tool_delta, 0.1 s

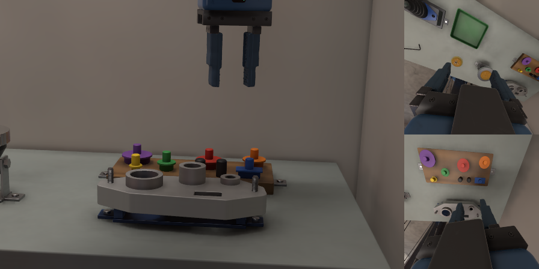R 45 120 878, 0 100 -1, 98 0 18, 40. L -424 21 935, 0 100 0, 98 0 18, 94. Camera 293, 1 23 97, 100 -3 0

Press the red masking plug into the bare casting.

R531495533501501500485 L500500500
